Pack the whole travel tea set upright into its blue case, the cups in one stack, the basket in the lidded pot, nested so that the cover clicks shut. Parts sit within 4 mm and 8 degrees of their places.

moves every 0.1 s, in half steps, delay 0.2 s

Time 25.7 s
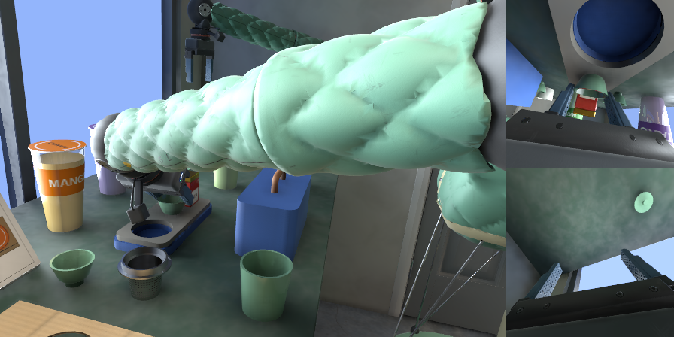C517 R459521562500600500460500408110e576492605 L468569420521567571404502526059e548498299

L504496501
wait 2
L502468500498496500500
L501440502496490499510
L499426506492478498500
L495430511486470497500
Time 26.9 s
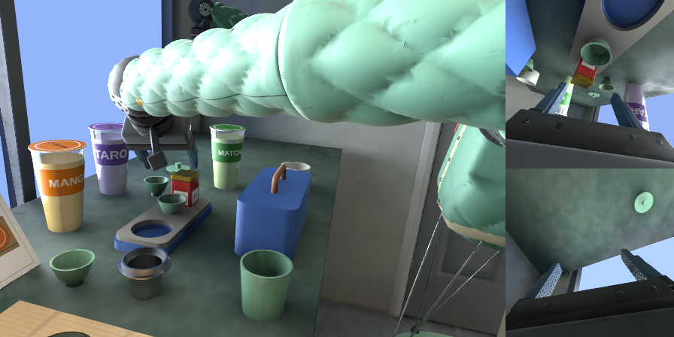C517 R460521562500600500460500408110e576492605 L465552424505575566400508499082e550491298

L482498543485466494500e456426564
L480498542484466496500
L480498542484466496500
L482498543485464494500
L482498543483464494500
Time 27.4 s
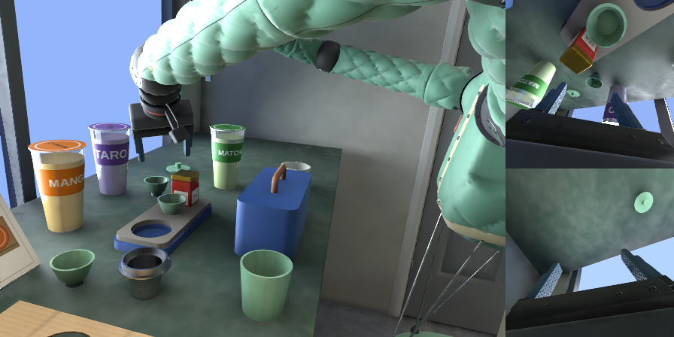C517 R459521562500600500460500408110e576492605 L459551436490584554407511466082e542471311

L482496543482464496500
L481498545484464496500
L482504543485466494500e459436620
L482514541485466494500e454468608
L486534532485466494500e447504586
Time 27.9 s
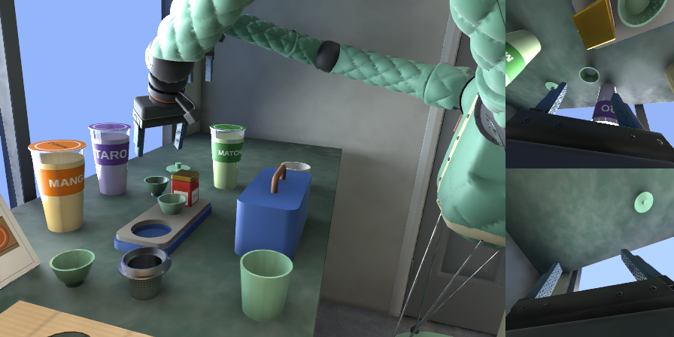C517 R459521562500600500460500408110e576492605 L453552447479591536424508436082e535445337

L491550520484466496500e445528567
L498548510488474497500e451538544
L501538504492482498500e459542525
L502518500496490499500e471538510
L504506499e477534501
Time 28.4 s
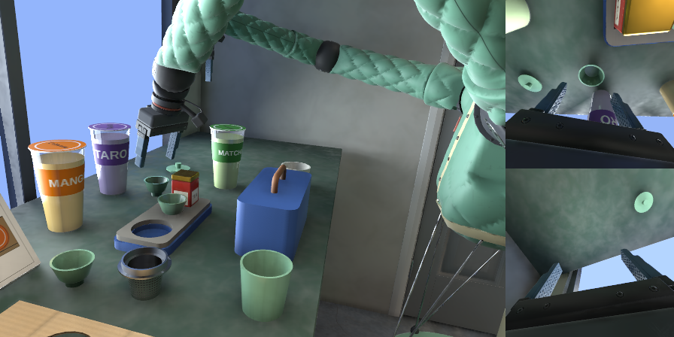C517 R459521562500600500460500408110e576492605 L449562454476596517446501416082e525443355

Le483524502
hold
hold
L501496502
hold
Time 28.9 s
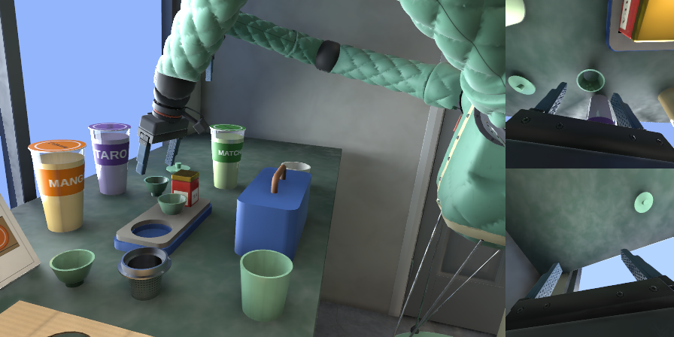C517 R460521562500600500460500408110e576492605 L449565454476596514450500414082e523448354

hold
L501508502
L501520502
L501528502
L500528502
L501522502
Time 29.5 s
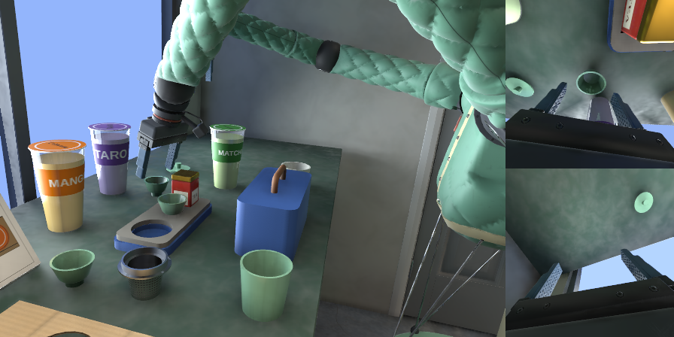C517 R459521562500600500460500408110e576492605 L449568455476596514449500414082e522449355

L502516500
hold
hold
L504496501500500500468
hold
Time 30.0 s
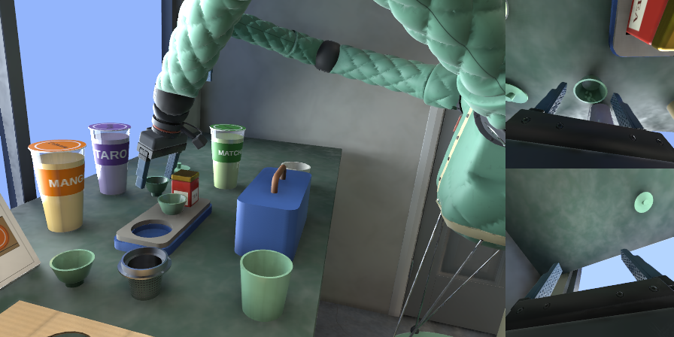C517 R459521562500600500460500408110e576492605 L449574455476596514450500414082e520451357

L502498500
hold
hold
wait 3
L504468501498506500490
L504438501498514500500
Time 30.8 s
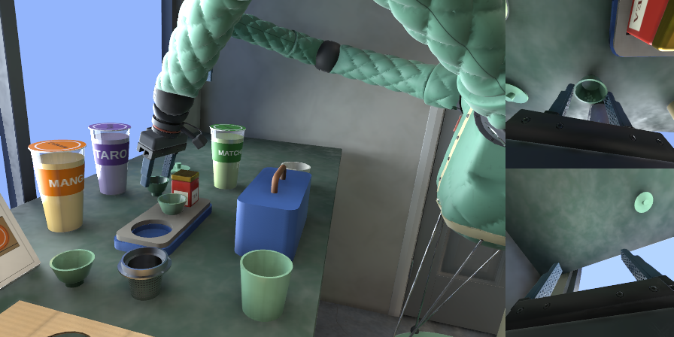C517 R459521562500600500460500408110e576492605 L449574455476596514450500414056e520451357

L503414497500524500500
L502406490500532500500
L502406482500538500500
L501418471500540500500
L499448452500538500500
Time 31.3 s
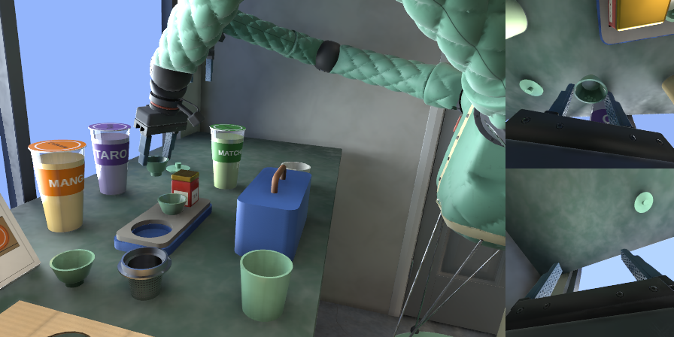C517 R460521562500600500460500408110e576492605 L449558454479596517436500423056e524450348

L499474436500538500500
L507490428500538500500
L518494426500538500500
L531496429498538500500
L543496432498538500500
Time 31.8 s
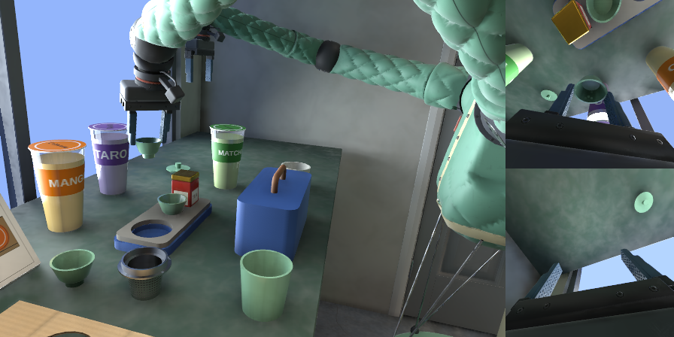C517 R459521562500600500460500408110e576492605 L449547438487596525411500454056e533461326

L558496440500538500500
L567502444500538500500
L560520457498534500500
L549540468498530500500
L531544483498522500500
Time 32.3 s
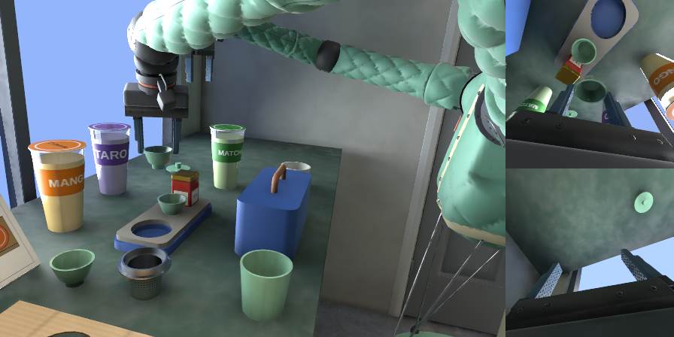C517 R460521562500600500460500408110e576492605 L462547422496596527401500487056e544475308

L516536494500512500500
L506520499500506500500
hold
L502496500
hold
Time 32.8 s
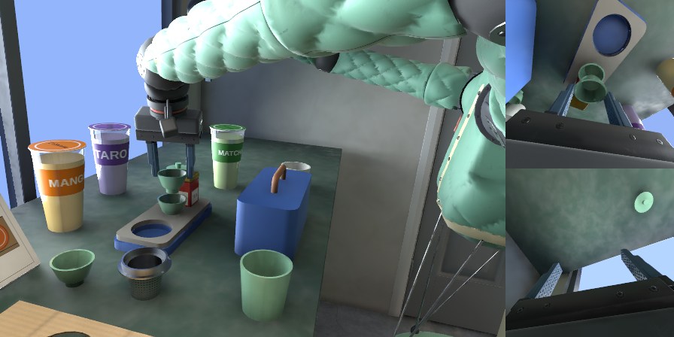C517 R459521562500600500460500408110e576492605 L467557418500596527400500501056e545479305

hold
hold
L502512500
L504526501
L504532501
L502530500
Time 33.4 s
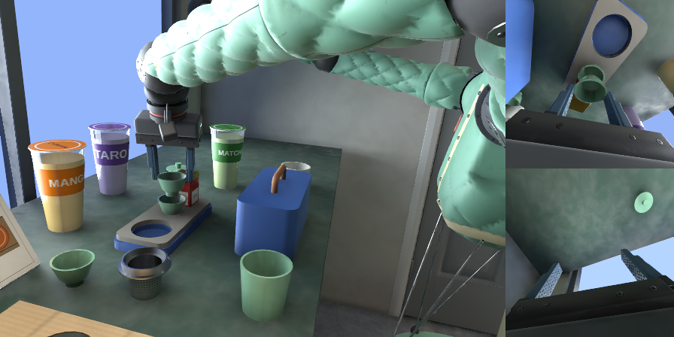C517 R459521562500600500460500408110e576492605 L467559418500596527400500501056e545480305

L504524501
L504516501
hold
Le487506509
L502498500
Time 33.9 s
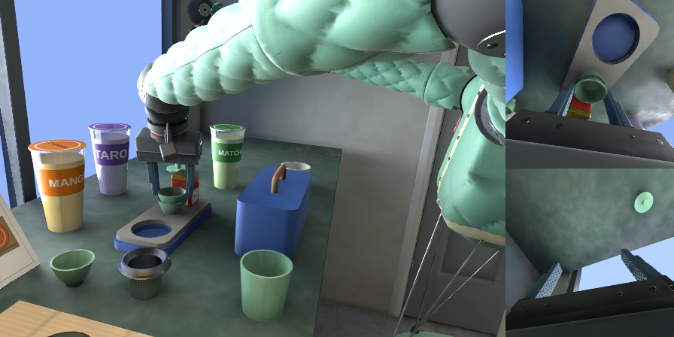C517 R459521562500600500460500408110e576492605 L467566418500596527400500501056e543481306

hold
L502498500500500500516
hold
hold
hold
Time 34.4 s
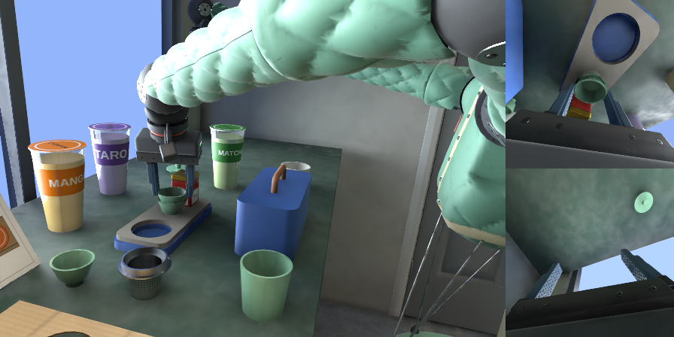C517 R459521562500600500460500408110e576492605 L467566418500596528400500501056e543482306

hold
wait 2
L501470496
L497448487498502501510
L482456455493506502500
L467480422489510502500
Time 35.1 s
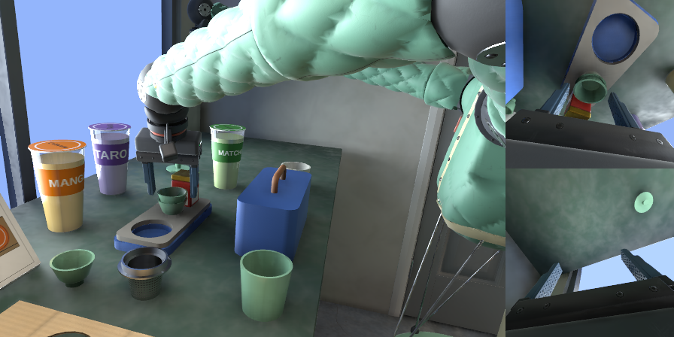C517 R459521562500600500460500408110e576492605 L467563418500596527400500501072e545482305

L461500404487512501500
L458508400485514503500
L458512400481516504500
L458510402481516504500
L456508399483514502500e493504504
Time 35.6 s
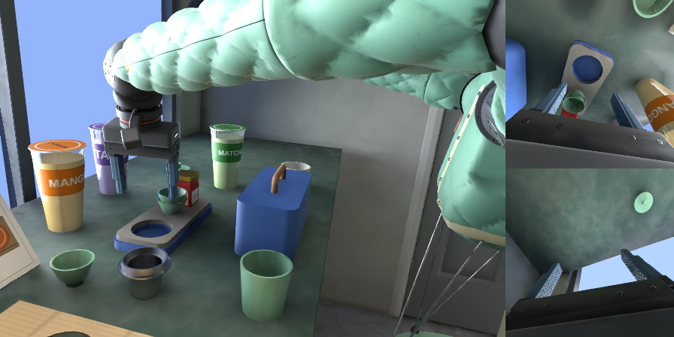C517 R459521562500600500460500408110e576492605 L457561396501599517401499512082e549486300

L460510402483512502500e490504506
L465510416485512503500e490504506
L470506429489510502500e487498509
L478504445491506502500
L485500461
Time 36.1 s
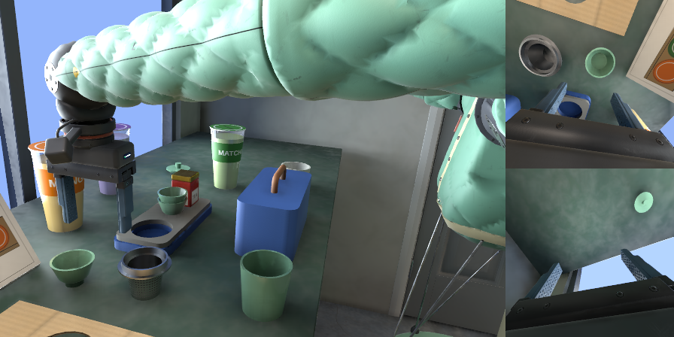C517 R459521562500600500460500408110e576492605 L447564373500600504403499523082e550488299

L494500480498502501500
hold
hold
hold
hold
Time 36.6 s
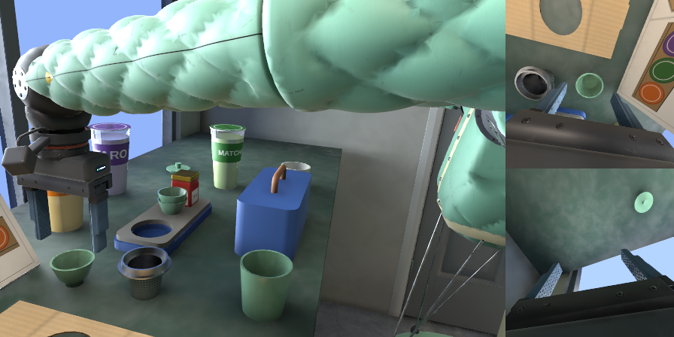C517 R459521562500600500460500408110e576492605 L443566364500600501404499527082e551489298

L504508501
L504520501498500500500
L504528501
L504528501
L504524499
L502516499
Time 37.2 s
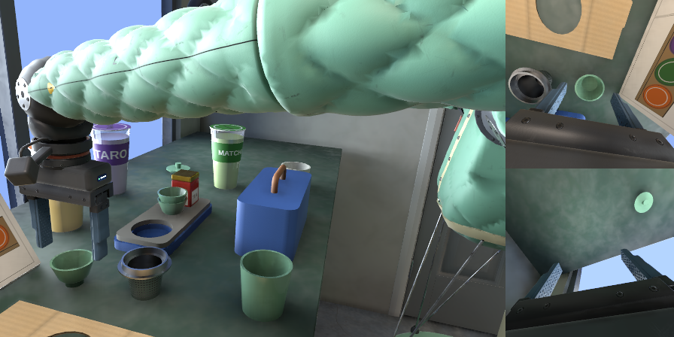C517 R459521562500600500460500408110e576492605 L443570364500600500404500527082e550489299

L502506500
hold
L504496501
L504496499500500500468
hold
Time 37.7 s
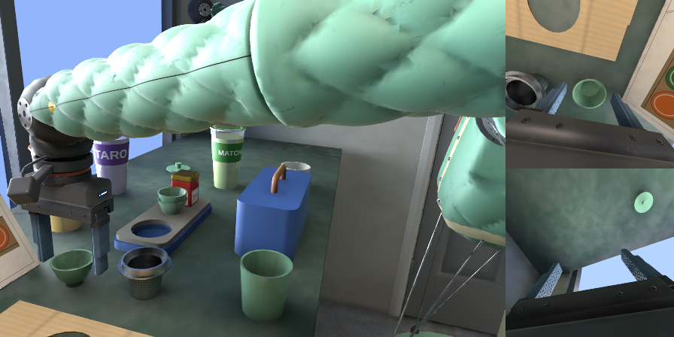C517 R459521562500600500460500408110e576492605 L443574364500600500404500527082e549490299

hold
hold
hold
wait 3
L505472505500500500490
L510450517
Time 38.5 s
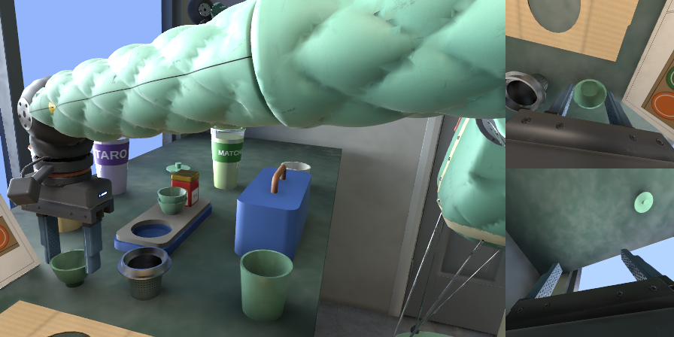C517 R459521562500600500460500408110e576492605 L443574364500600500404500527056e549490299

L521440540
L531442561
L537450579
L540458583e474466531
L541464586
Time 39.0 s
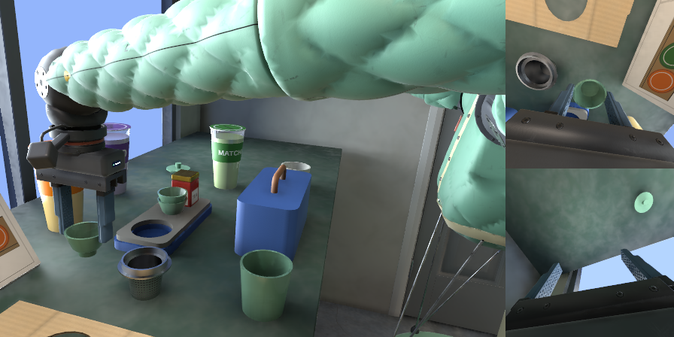C517 R460521562500600500460500408110e576492605 L447564372500600500404500527056e549486300

L543466588
L543464588
L545466589
L543468588
L542472584
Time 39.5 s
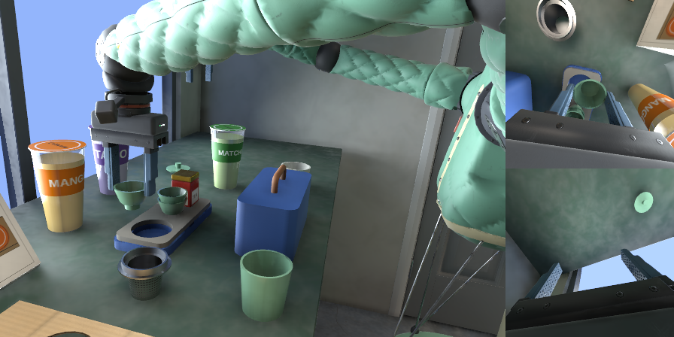C517 R459521562500600500460500408110e576492605 L457555394500600499404500527056e545477306

L536482574e467470544
L529496558
L518512535
L510520517
L505516505
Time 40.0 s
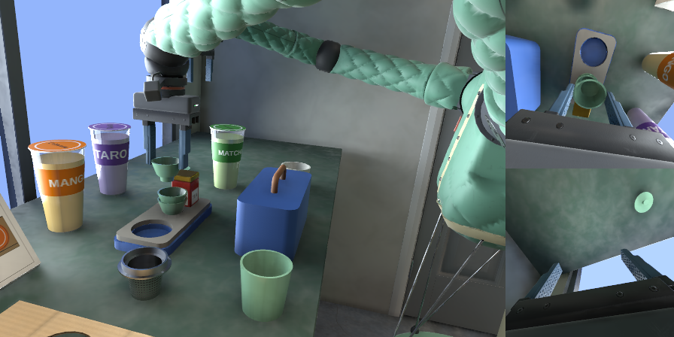C517 R459521562500600500460500408110e576492605 L466551415500600499404500527056e540468315

hold
hold
hold
hold
L504510499
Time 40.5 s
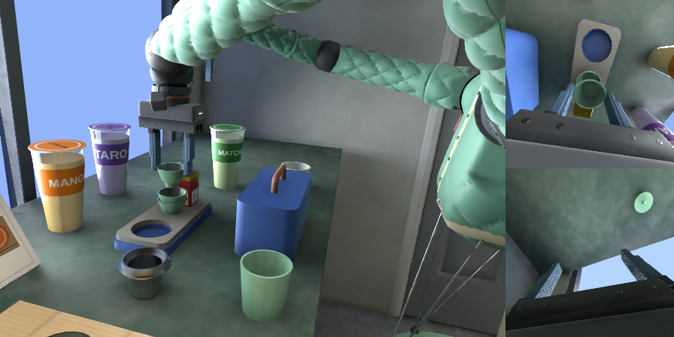C517 R459521562500600500460500408110e576492605 L467554417500600500404500527056e538468316

L504526499501498502500
L502532499
L502530500
L504524501
L504516501
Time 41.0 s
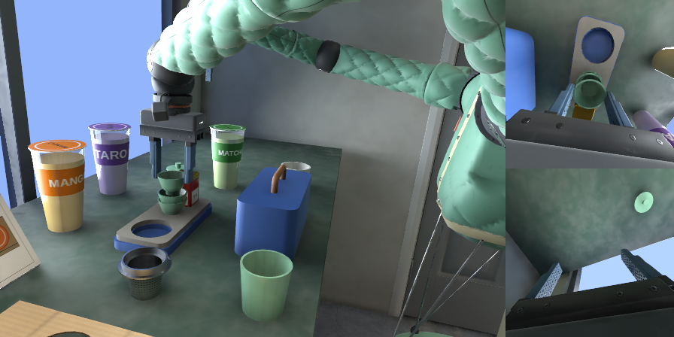C517 R459521562500600500460500408110e576492605 L467559417499600500403499526056e538469316

L502506500
hold
hold
L502498500500500500516
hold
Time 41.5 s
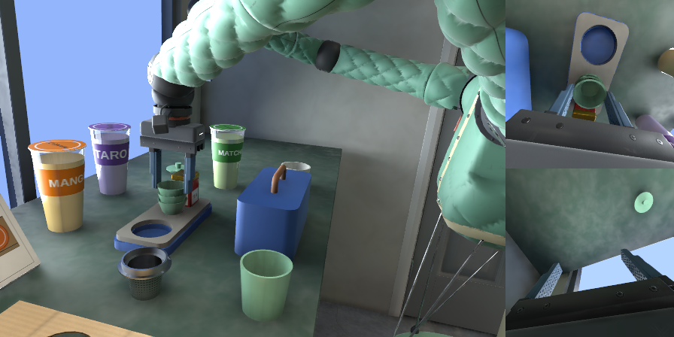C517 R459521562500600500460500408110e576492605 L467564417499600500403499526056e537470317

hold
hold
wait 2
L507468504
L515444508500500500510
L539436526
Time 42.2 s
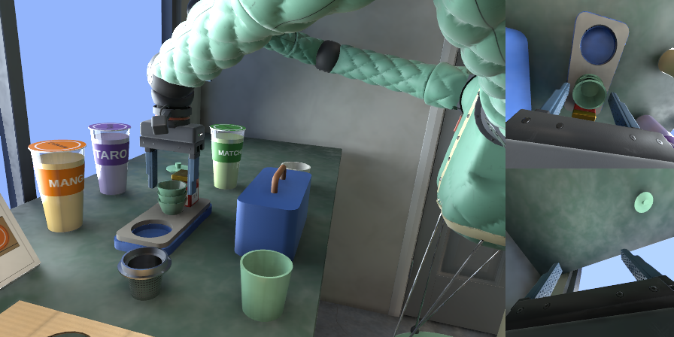C517 R459521562500600500460500408110e576492605 L467563417499600500403499526072e537469316

L567440545
L583450557e494472523
L587464560498502500500e489472528
L588474562e486468534
L590478563
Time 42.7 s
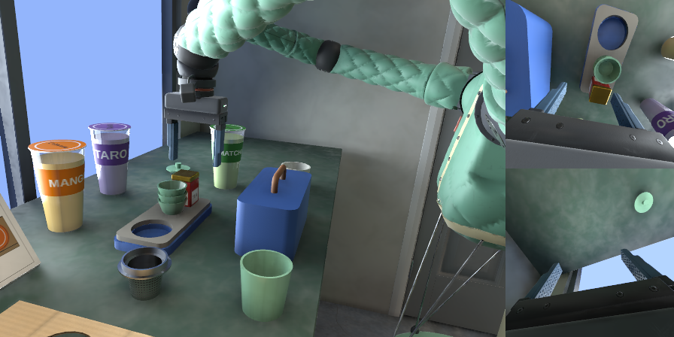C517 R460521562500600500460500408110e576492605 L482549427499600500403499526082e540462318

L594486563
L592494563
L590508563
L588522560e465474562
L583540557e457484568
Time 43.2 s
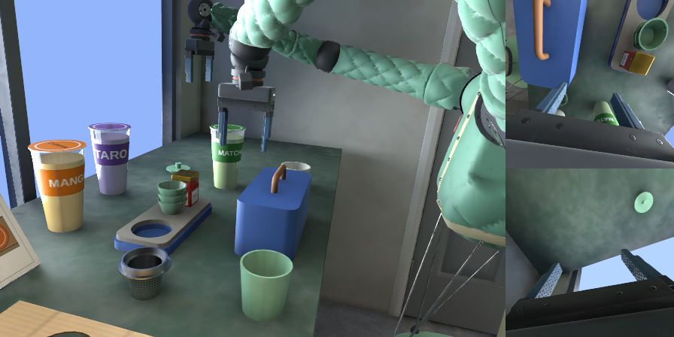C517 R459521562500600500460500408110e576492605 L503546442499600499404499527082e538454326

L574554551
L560560541
L546554532
L532544520
L520536513
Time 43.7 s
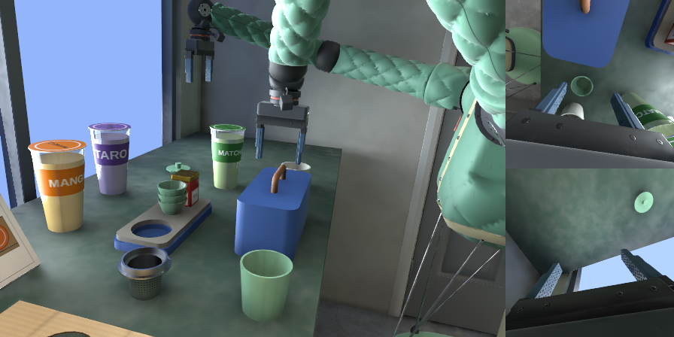C517 R459521562500600500460500408110e576492605 L523558455499600499404499527082e530447342

L509518506
L506506501
hold
L502498500
hold
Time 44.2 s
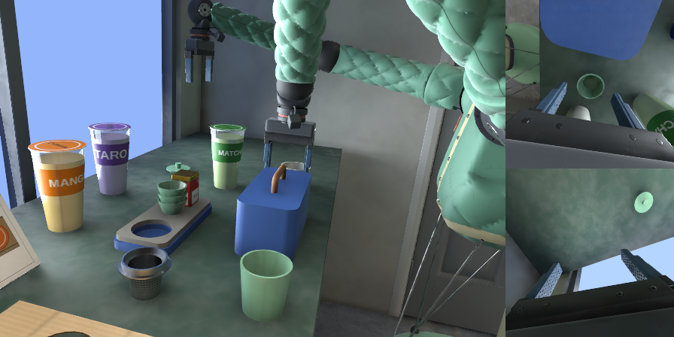C517 R459521562500600500460500408110e576492605 L527566458499600500404499527082e525448349

hold
L501508502
L499520504500500498500
L499528504
L501528502
L504524501
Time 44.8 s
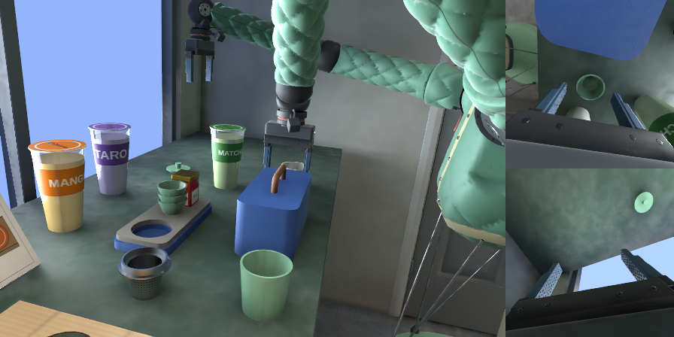C517 R460521562500600500460500408110e576492605 L527568459500600500404500527082e524449350

L502516500
L502508500
Le488514505
hold
L502496500500500500468
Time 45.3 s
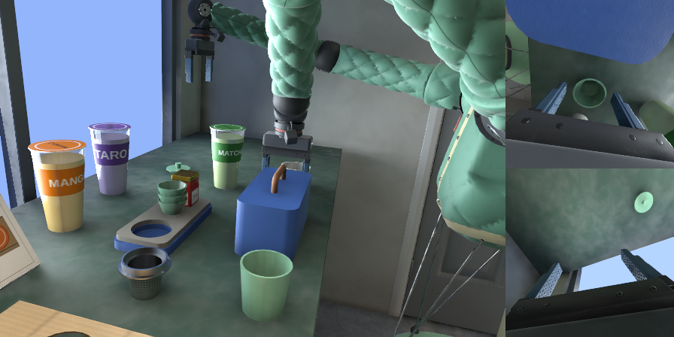C517 R459521562500600500460500408110e576492605 L526574459500600500404500527082e521451353

hold
hold
L502498500
hold
hold
